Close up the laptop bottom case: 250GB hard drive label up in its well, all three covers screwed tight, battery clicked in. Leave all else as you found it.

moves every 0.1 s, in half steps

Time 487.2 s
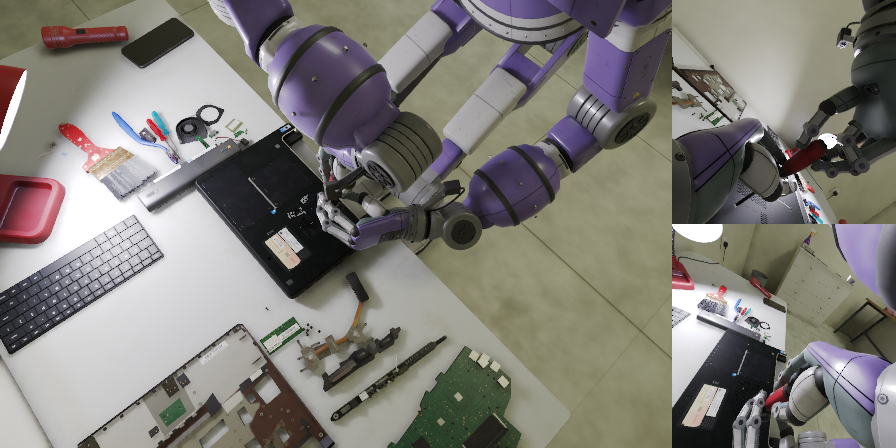C564 R512660348499600497460503592015t515531624i524561626m506562625r490540565e478597379 L509673348421502561561505579009t516470625i521446626m504446625r491465599e615638370

R500506500t503527489i497486495m499488494e502512504 Lr499501501
R500506500m499489495r500500497
R500506500500502500500t504527489i497484494m499487495r500500497 Lr499499500
Lr500498500
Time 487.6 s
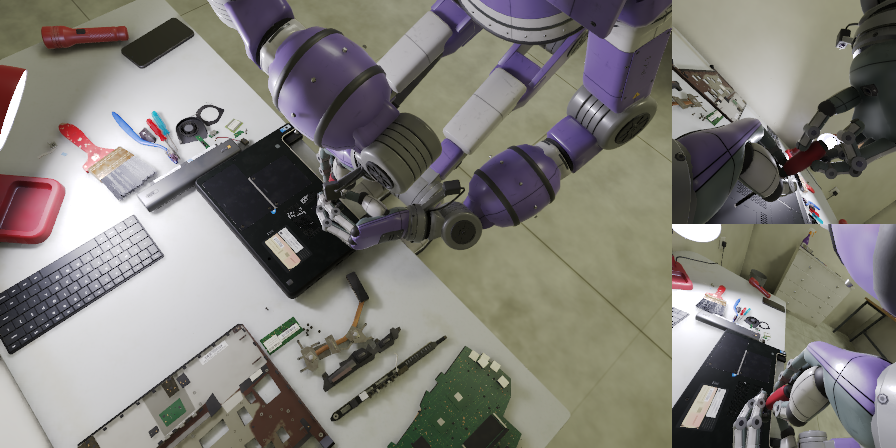C564 R511660348499600497461502592013t514533624i524561625m506560624r490540561e478598380 L509673348421502561561505579009t516470625i521446626m504446625r489466599e615638370

Rt504526490m500488495r500500497 Lr501498500
Rt504523491i498486494m500490495 Lr501498500
Rt504521492i498488495m500491496r500501497
Rt503518494i498489496m500493497 Lr501499501
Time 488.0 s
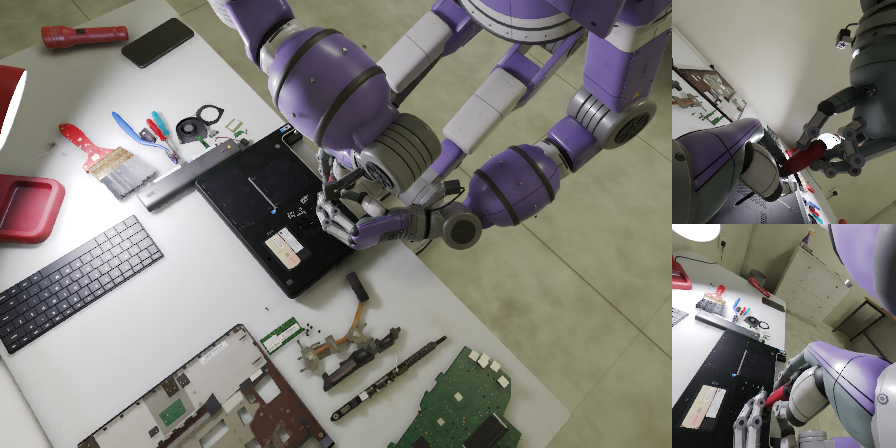C564 R511660348499600497461502592013t515532624i524561625m506560624r490541558e478598380 L509673348421502561561505579009t516470625i521446626m504446625r491464599e615638370

R500504500500508500500t503517494 Lr501501501
R500506500498546498500t503519494r500501499 Lr500502501
R498506500498586496500i497488496e481520526 Lr499503501
R496506502499608494500t503521493i497487496m500491497r500501499e465510533 L498500500
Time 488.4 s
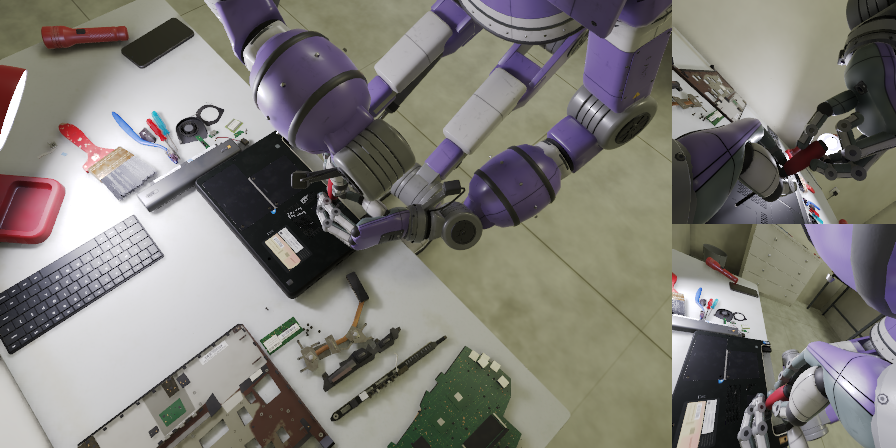C564 R511660348499600496501504600013t515532624i524561625m506560625r490542556e476601382 L509673348421502561561505579009t516470625i521446626m504446625r491467600e615638370

R496506500499614494500m500491496r500501499 Lr499501500
R498506500501616494500i498486495 Lr499499500
R498506502501614494500 Lr499498499
R496506502500614496500t503520493i498487495m499492496 Lr500497499
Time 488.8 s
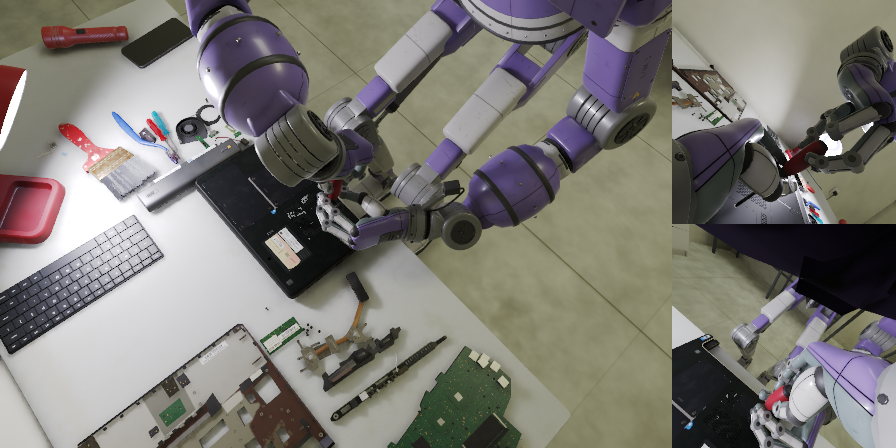C564 R511660348500600496575503566013t515532624i524561625m506560625r490543556e467606394 L509673348421502561561505579009t516470625i521446626m504446625r489466599e615638370

R496506502498614496500 Lr501497499
R498506502499614494500t503519494i498488496m500493497 Lr501499500
R498506502499616494500t503520493m500493497 Lr500501501
R498506502499614494500
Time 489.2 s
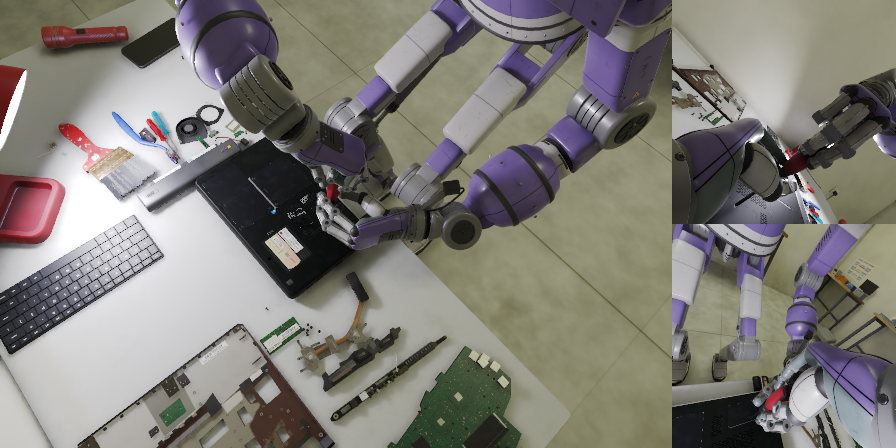C564 R510660348499600496599500489013t515532624i525561625m506560624r490543556e460613414 L509673348421502561561505579009t516470625i521446626m504446625r490465599e615638370

R498506502499614494500
R500506502499612494500
R502508502499614494500 L500500500
R502506502498612496500 Lr501500500
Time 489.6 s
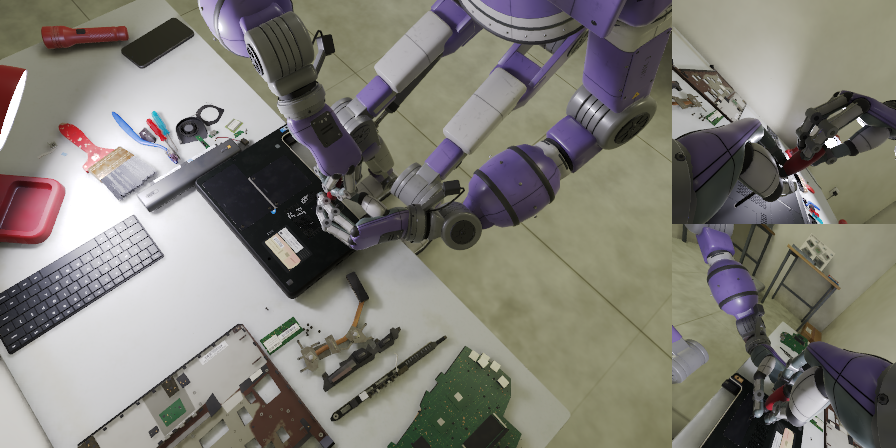C564 R510660348500600496568497427013t515532624i525561625m506560624r490543556e461621432 L509673348421502561561505579009t516470625i521446626m504446625r490465599e615638370

R502506502498614496500i497487495
R502506500498614496500
R502506500498616496500
R500506498498616496500 Lr499500500
